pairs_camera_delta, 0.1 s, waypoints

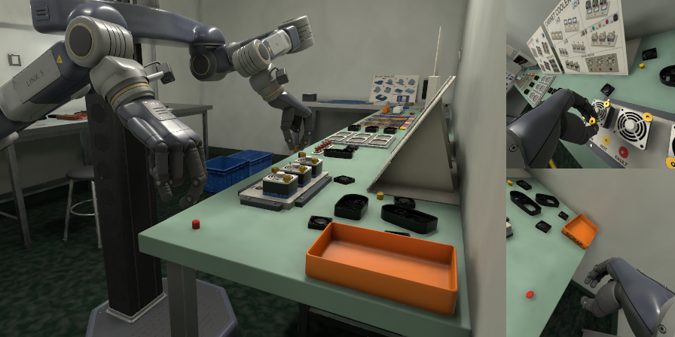R -110 37 510, -1 96 26, 88 13 -45, 24, tips 15 28 125, 24 66 126, 7 66 126, -10 40 66, -21 39 59. L 107 -60 888, 0 96 26, -92 10 -37, 7, tips 15 -36 124, 24 -58 125, 7 -58 125, -10 -43 56, -22 -42 51. Base. Camera 267, 0 -97 -26

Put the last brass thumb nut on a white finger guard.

R: position x=+0 y=+0 z=+0 rotation rx=+0.1 ry=+0.2 rz=-0.1 grip=-1 thumb thumb_x=+0 thumb_y=+0 thumb_z=+0 index index_x=+0 index_y=+0 index_z=+0 middle middle_x=+0 middle_y=+0 middle_z=+0 ring ring_x=+0 ring_y=+0 ring_z=+0 little little_x=+0 little_y=+0 little_z=+0 | L: position x=-16 y=+16 z=-28 rotation rx=-0.2 ry=+1.8 rz=+0.9 grip=-7 thumb thumb_x=+1 thumb_y=-12 thumb_z=-4 index index_x=-1 index_y=+6 index_z=-2 middle middle_x=+0 middle_y=+6 middle_z=-3 ring ring_x=+0 ring_y=+0 ring_z=+0 little little_x=+0 little_y=+0 little_z=+0 | base forward=+0 left=+0 turn_left=+0.0
